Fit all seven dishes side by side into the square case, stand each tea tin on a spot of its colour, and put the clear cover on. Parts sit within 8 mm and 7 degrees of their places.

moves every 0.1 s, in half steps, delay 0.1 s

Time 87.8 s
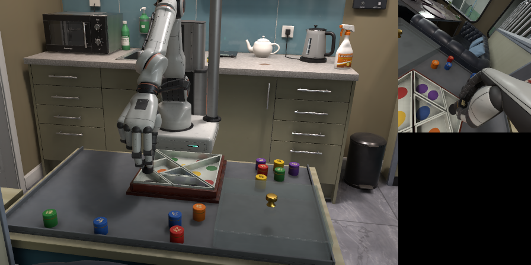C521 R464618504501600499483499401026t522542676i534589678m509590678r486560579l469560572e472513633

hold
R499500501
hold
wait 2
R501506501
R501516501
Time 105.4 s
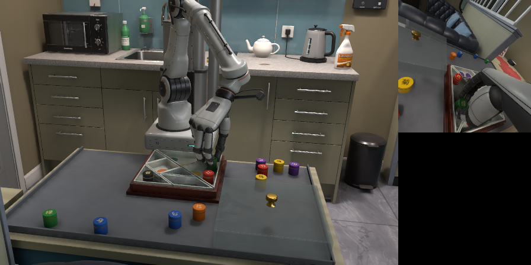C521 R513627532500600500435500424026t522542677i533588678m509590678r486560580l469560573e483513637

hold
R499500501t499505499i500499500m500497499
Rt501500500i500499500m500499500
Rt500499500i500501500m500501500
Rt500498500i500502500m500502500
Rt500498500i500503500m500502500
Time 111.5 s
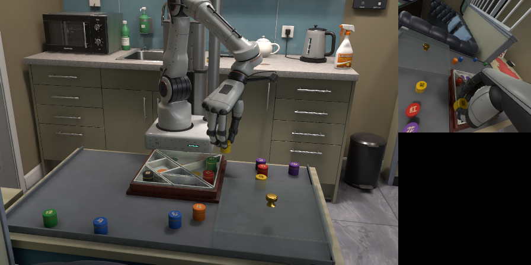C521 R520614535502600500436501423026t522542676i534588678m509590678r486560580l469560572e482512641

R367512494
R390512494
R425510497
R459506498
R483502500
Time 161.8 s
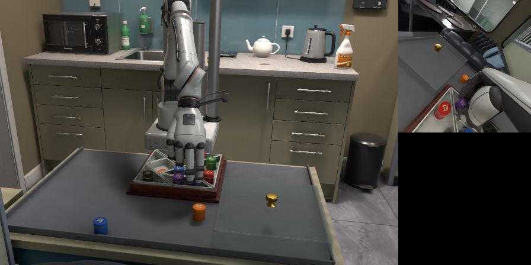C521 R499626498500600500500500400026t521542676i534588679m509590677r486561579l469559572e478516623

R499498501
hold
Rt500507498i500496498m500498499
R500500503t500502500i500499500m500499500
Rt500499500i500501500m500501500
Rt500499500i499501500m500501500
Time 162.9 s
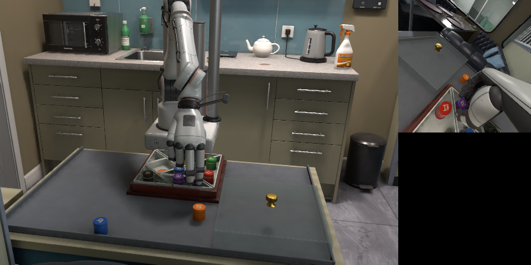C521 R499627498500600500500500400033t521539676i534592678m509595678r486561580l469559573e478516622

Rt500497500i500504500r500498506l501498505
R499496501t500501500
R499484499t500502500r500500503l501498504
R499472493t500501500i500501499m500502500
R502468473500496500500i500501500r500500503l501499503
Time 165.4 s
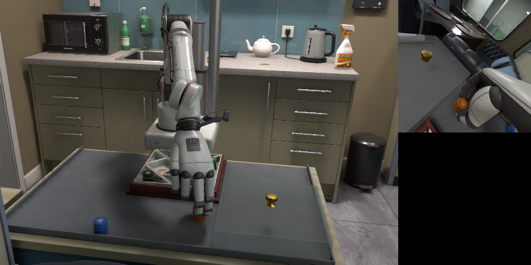C521 R503631465500600500517500401030t521540676i534591678m509592678r486557594l470555585e480532594

R499500501t500499500i500495500m500499500
Rt500501500i500499500
Rt501506499i500499499m500498499r500501498l501500498
Rt501509498i499499499m500497499r500500496l501501496
Rt501506499r500500496
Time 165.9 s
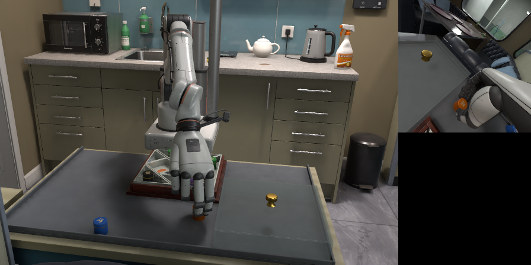C521 R503632466500600500517500401027t521540676i534588678m509590678r486557593l470556584e480532594

R498496504t500506499i499497499r500500496l501501496
R496486507i500497499r500500496l501501497
R493470515r500500496l500501497
R482442536r499501496l500500497
R469424560r499501496l500501497
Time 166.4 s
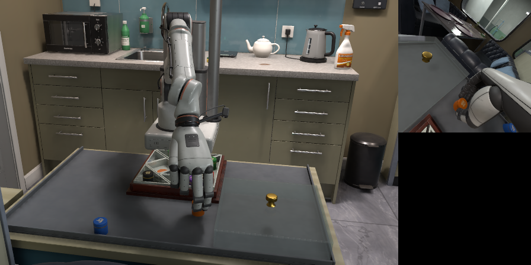C521 R502628468500600500517500401027t521541676i534588678m509590678r486557586l470557578e480531596

R452426589t501507498m500496498r500501496l500501497
R443446612t501508498i499497499r500501497l500501497
R439470624i499496499r500501497l500501497
R437490626r499502498
R436504627
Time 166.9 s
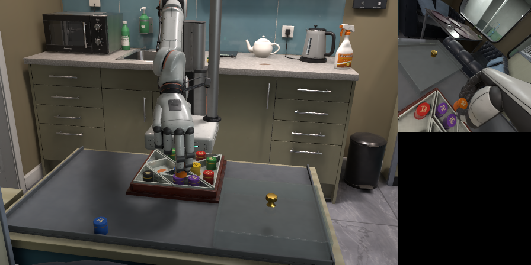C521 R488614495500600498517498401026t521541676i533588678m509590677r486559580l469559573e474516622

R439510622
R448516605t500508498r500502499
R460518582
R475516552
R487510527
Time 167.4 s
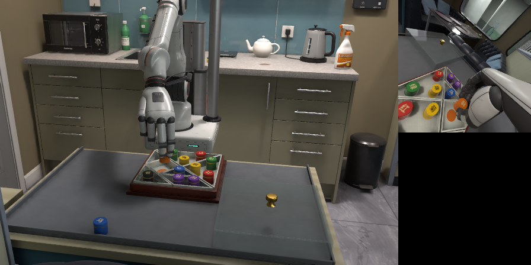C521 R475617522501600498517498401026t521541676i533588678m509590677r486561579l469559572e473511648

R494506511
hold
hold
hold
hold
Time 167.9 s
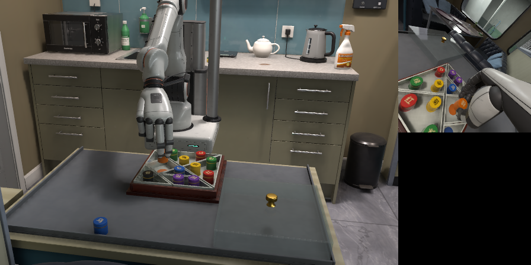C521 R473618524500600499517499401026t521541676i533588678m509590677r486561579l469559572e473511650

R499506501
R499516501
R500530503
R500540503
R500534503
R500522500
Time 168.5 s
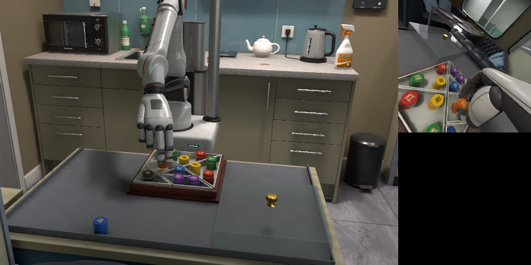C521 R473624524500600500517500401026t521541676i533588678m509590677r486561579l469559572e473511647

R500508500
hold
hold
R499500501t501506498i500497499m500497499
Rt500502500i500499500m500499500
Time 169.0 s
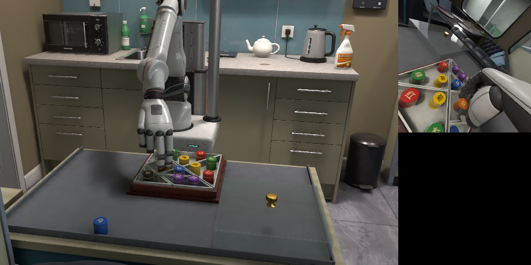C521 R473627524500600500517500401026t521541676i533588678m509590677r486561579l469559572e472511645

Rt500499500i500501500m500501500
Rt500499500i500502500m500502500
Rt500498500i500502500m500502500
Rt500498500i500503500m500503500
Rt500497500i500504500m500504500
Ri500505500r500499502l500499502
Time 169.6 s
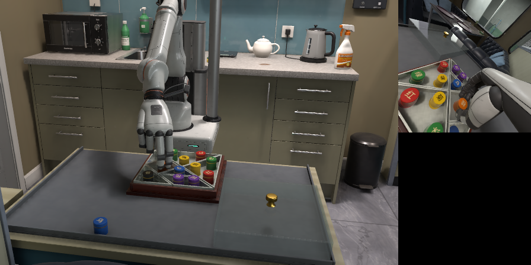C521 R473628524500600500517500401033t521538676i534592678m509593678r486561579l469559572e472511645

Rm500502500r500497509l501497508
R500484500r500498506l501498506
R499468496t500498500i500502500m500502500l502497505
R489460477i500502500r500497505l501498504
R479464454
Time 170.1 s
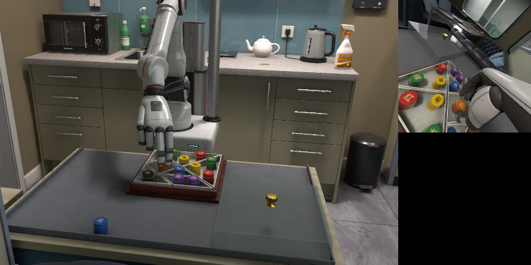C521 R473623523500600499517499401040t521536676i534597678m509597678r486558587l470555579e472511646

R465480420501500499500r500498504l500500503
R455494391r500501502
R448500376r500501502l500501502
R444500368r500501502
R443500364
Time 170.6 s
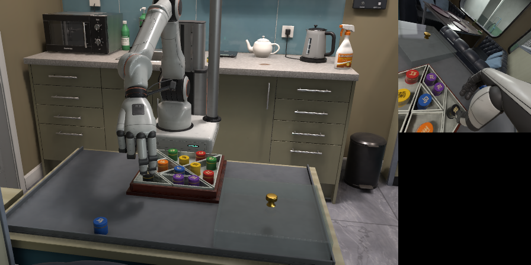C521 R462620497501600501517501402041t521535676i534598678m509598678r486556593l470555584e468515625

R443502364
R448506376
R453512387
R457514397
R463516409
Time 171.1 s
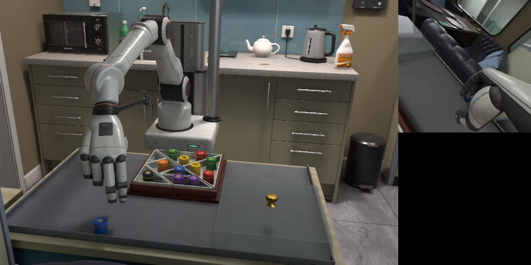C521 R448622462501600502517502402042t521535676i534598678m509598678r486557594l469555584e460533594

R469516424
R479512449
R488506473
R496500490
hold
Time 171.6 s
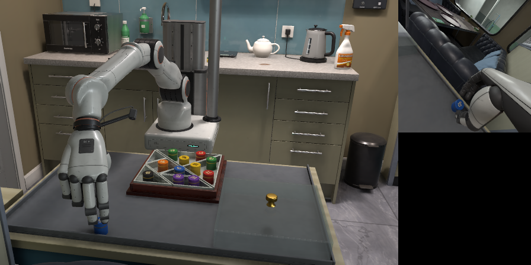C521 R442626447501600501517501401042t521535676i534598678m509598678r486557594l469555584e455552579

hold
R500498500
hold
hold
R500504503
R500510503
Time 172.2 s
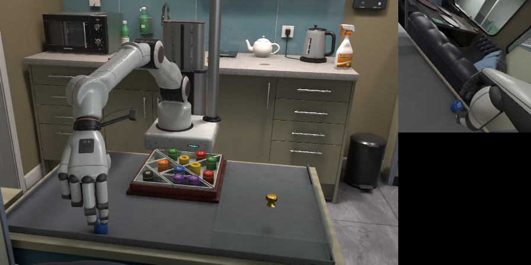C521 R442626447501600500517500401042t521535676i534598678m509598678r486557594l469555584e455552579

R500518503
R499522501t501503500i500496500m500496500
R499518501t501504500i500495500
R500510503i500495500m500495500
R501502501t500503500i500495500m500495500
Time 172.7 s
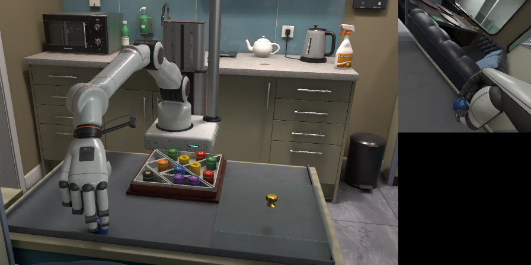C521 R442631447501600500517500401034t521538676i534594678m509594678r486557594l469555584e455553579

R501500501t500503500i500495500m500495500
Ri500495500m500495500
R499500501t500498500i500498500m499500500
Rt500503499m499499499
Rt501508499i499498499m500498499r500501497l501501497
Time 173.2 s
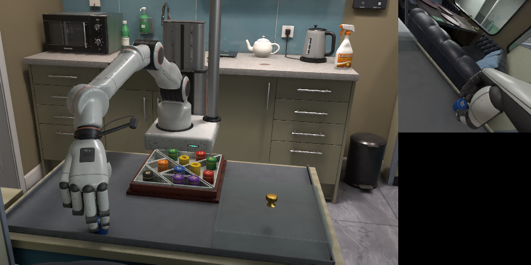C521 R442631447501600500517500401029t521538676i534589678m509589678r486557594l469555584e455553579

Rt501508499m500497499r500500496l501501496
Ri499497499m500497499r500500496
R501494504t500506499i500496499m500496499r500500496l501501496
R503484509r500500496
R504464518t500507499r500501496l500501497
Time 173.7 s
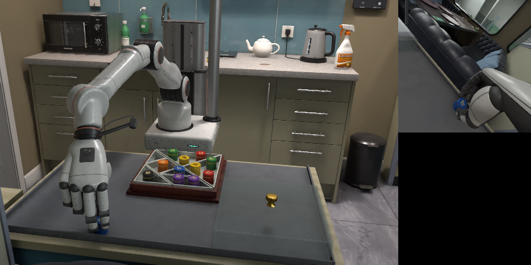C521 R442631447501600500517500401027t522541676i534589678m509589678r486557588l470557579e455552579

R510436543i499496499r500501496l500501497
R518420568t501508498r499501496l500501497
R525434590t501509498i499495499m500495499r499501496l500501497
R527458601l500501497
R530476610m500495498r500502498
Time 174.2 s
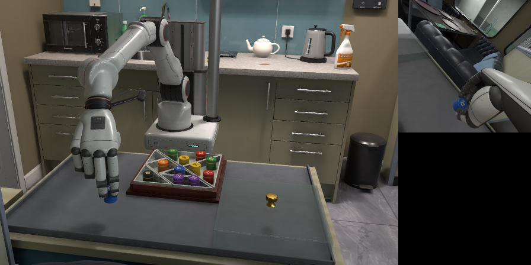C521 R447616464500600499517498401026t522541677i534589678m509589678r486558581l469559574e458535593

R532488621
R535496632r500502499
R537498638
R539500642
R539504642
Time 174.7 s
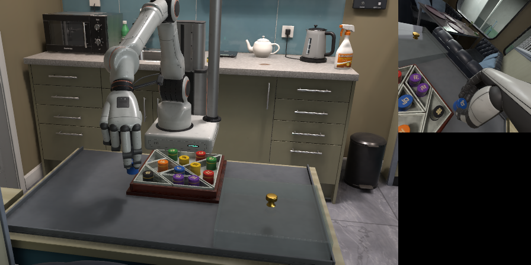C521 R455613498500600498516498401026t522541677i534588678m509588678r486561580l469559572e466516622

R539508640
R538512635
R532514624
R526514597
R517512564
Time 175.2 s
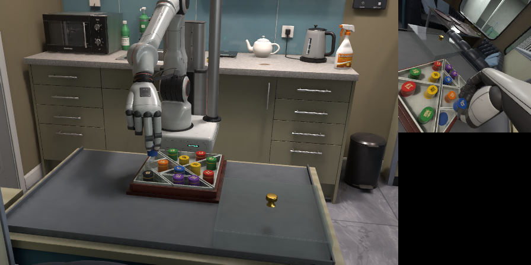C521 R465616533500600497516497401026t522541677i534588678m509588678r486561580l469559572e474511656

R508510534
R502504514
hold
R500500500
hold
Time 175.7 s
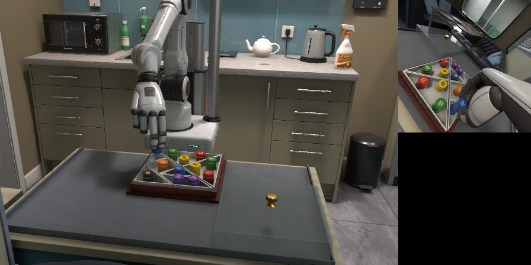C521 R466617540501600499517499401026t522541677i534588678m509588678r486561580l469559572e476512664

hold
hold
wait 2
R499500499
hold
hold
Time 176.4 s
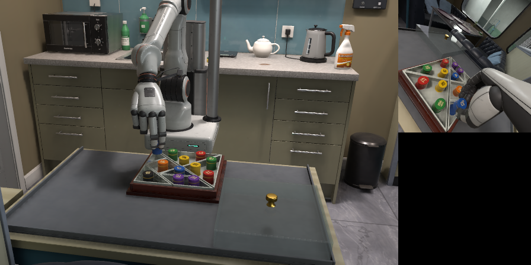C521 R466618540501600500517500401026t522541677i534588678m509588678r486561580l469559572e476512664

hold
R499506501
R499516501
R499530501
R499540501
R499534501
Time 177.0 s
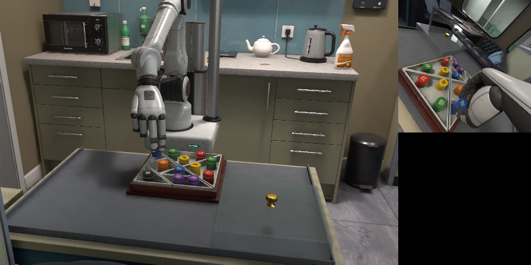C521 R466621540501600500517500401026t522541677i534588678m509588678r486561580l469559572e475511662

R500520503
R501508501
hold
hold
hold
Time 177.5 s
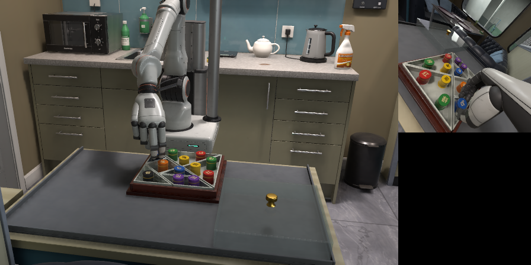C521 R466627540501600500517500401026t522541677i534588678m509588678r486561580l469559572e475511659

R499500501t500505499i500498499m500498499
R499502501t500499500i500499500m500499500
Ri500501500m500501500
Rt500499500i500502500m500502500
Rt500499500i500503500m500503500
Rt500498500i500504500m500503500
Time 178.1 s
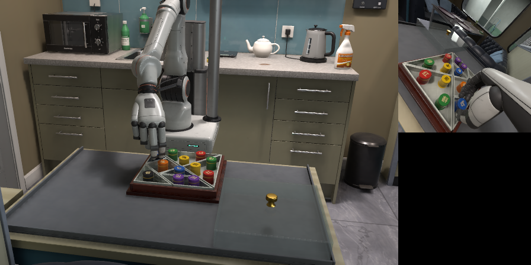C521 R466627540501600500517500401030t521538677i534589678m509590678r486561580l469559572e475511659

Rt500495500i500509501m500506500r500499502l501498503
Rt500497500i500510501r500497509l501496505
Rt500500499i500509501l501498507
R500496500t500502500i500502500r500499504l500499505
R501484499t500501500i500498499r500500503
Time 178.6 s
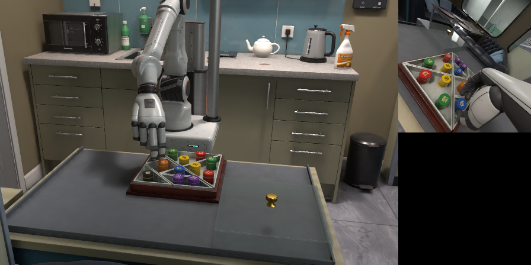C521 R466627540501600500517500401041t521536676i534600679m509596678r486558588l470556579e475511659

R506466494t500499500i500498499m500502500r500500503l500500502
R517444483l501500502
R536434466r500500503l501500502
R562450441r500500503l500500503
R583474421l500500502
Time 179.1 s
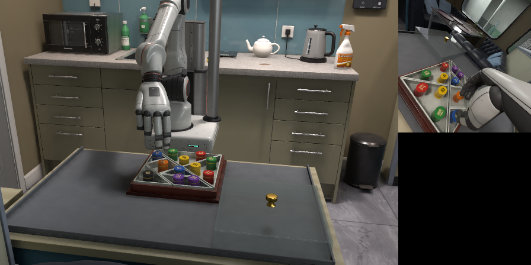C521 R472615534500600500517499401041t521535676i534598678m509598678r486557592l470556583e475511661

R597492411
R604496404
R607500401
R607500401
R609500402
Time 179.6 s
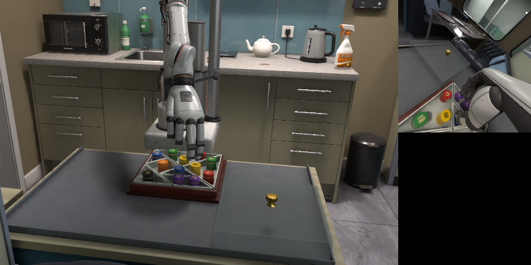C521 R500613509500600501517501401042t521535676i534598678m509598678r486558594l470556584e475512639

R609500402
R606502402
R606504402
R604506404
R603508405
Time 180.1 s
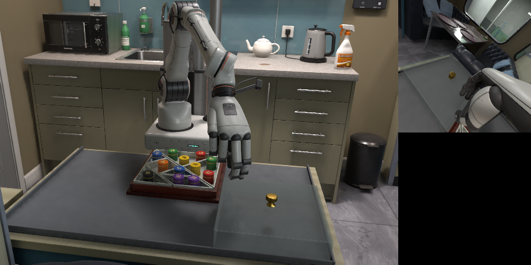C521 R529613482500600502517502401042t521535676i534598678m509598678r486558594l470556584e486522611

R590510415
R573508431
R546504456
R523502478
R509498492
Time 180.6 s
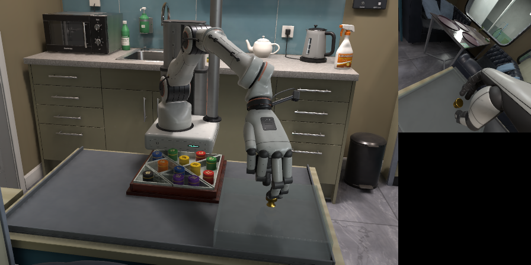C521 R549615464500600501517501401042t521535676i534598678m509598678r486558594l470556584e498540591

hold
hold
hold
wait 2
R496496501
hold
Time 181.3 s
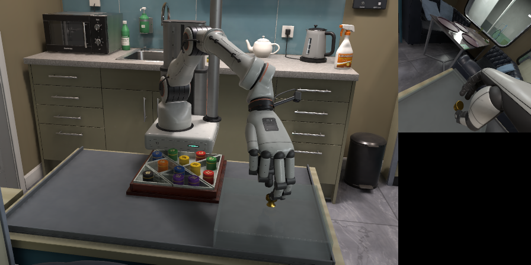C521 R550615463501600500517500401042t521535676i534598678m509598678r486558594l470556584e499541590

hold
hold
R499502501
R497510503
R497520503
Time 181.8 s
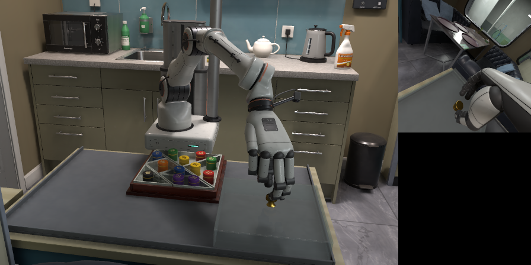C521 R550616463501600500517500401042t521535676i534598678m509598678r486558594l470556584e499541590

R497524503t500502500i500499500m500497500
R499518501t500504500i500496500m500495500
R500512503t500504500m500495500
R500504503t500504500i500496500m500495500
R499502501t500503500i500496500m500495500
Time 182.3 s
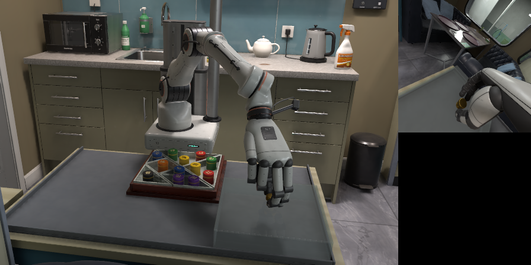C521 R550621463501600500517500401033t521539676i534594678m509593678r486558594l470556584e499542589

Rt500503500m500495500
R497500503t500504500i500496500m500495500
Rt500504500i500496500m500495500
Rt500499500i500496500m499500500
Ri500496500
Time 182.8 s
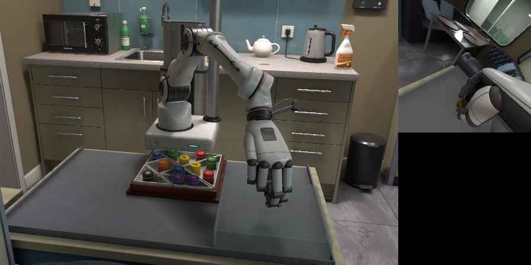C521 R550622463501600500517500401024t522543677i534588678m509587679r486558594l470556584e499542589

Rt500501500i500501500m500498499
Rt501511498i499498499m500494498r500500498l501500499
Rt501518495i499494498m500491497r500500496l501500496
R499492501t501518495i499493498m500491497r500500496
R499480501i499493498r500500496l501501496
R499456501t501518495i498492498m499490496r500500496l501501497
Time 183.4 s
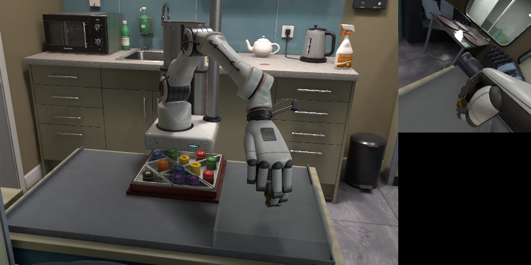C521 R550622463501600500517500401021t522544676i534587678m509586678r486557590l470556581e499542589

R497424506t501520494i498491497m499489495r499500496l501501497
R490408512t502523493i498490497m499487495r499501496l500501497
R478414523499500501500t502524492i498489496m499487494r500501496l500501497
R464436537r500501496l500501497
R451464552499500501500r500501496l500501497
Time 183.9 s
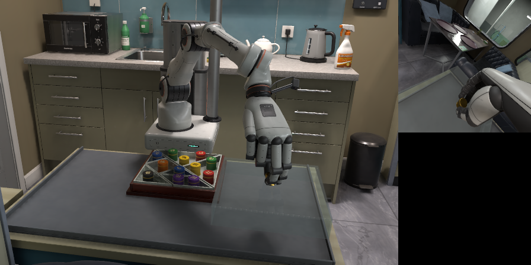C521 R548605465500600499517499401020t522545676i533587678m508586678r486558584l470558576e497537593

R439486564
R430494575500500503500r499502498
R426494579
R426494579500500503500
R424496580498500504500
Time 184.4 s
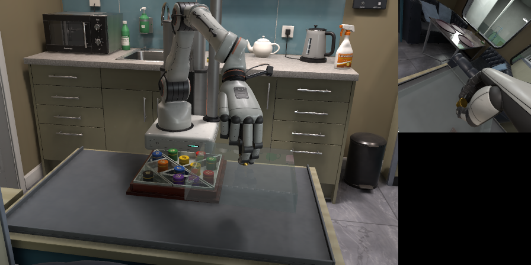C521 R531601483499600497517497401020t522545676i533587678m508586678r486560580l469559573e487521613

R426496582
R426496579501500504500
R426496579
R426500579501500504500
R426502579
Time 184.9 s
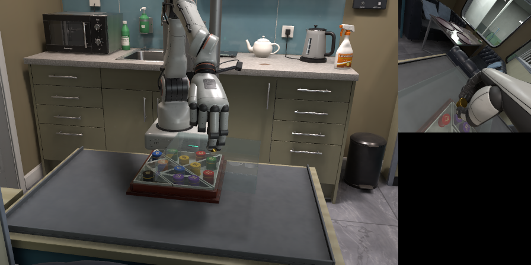C521 R510601504497600495517496402020t522545676i533587678m508586678r485560580l469559573e477512636

R430508572501500504500t501523493r500501499
R439512564
R452514551
R465512536501500501500
R480508519
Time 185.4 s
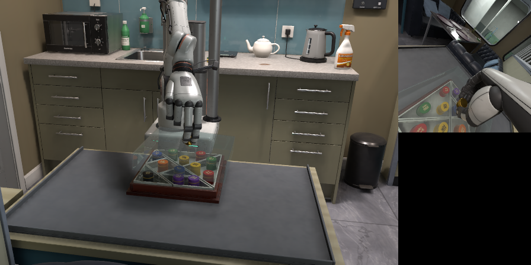C521 R493605522495600494517495402020t522545676i533587677m508586678r486561580l469559572e473511655

R491502508
hold
R499498501
hold
hold
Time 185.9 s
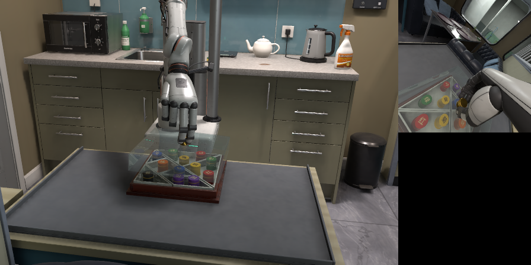C521 R490606525495600494517495402020t522545676i533587677m508586678r486561579l469559572e473511657

hold
R499496501499498501500
R500500503499496501500
R500500503499496501500
R500500503497496500500
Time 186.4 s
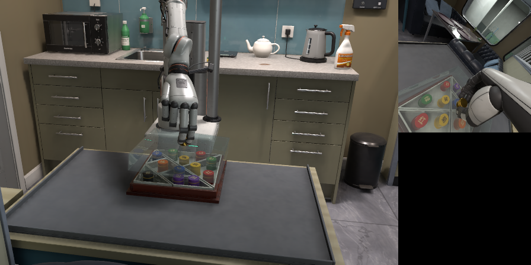C521 R490607525494600494519495402020t522545676i533587677m508586678r486561579l469559572e473511657

R500504503t500523493i499490497
R499508501
R497510500
R497508500
R494506497
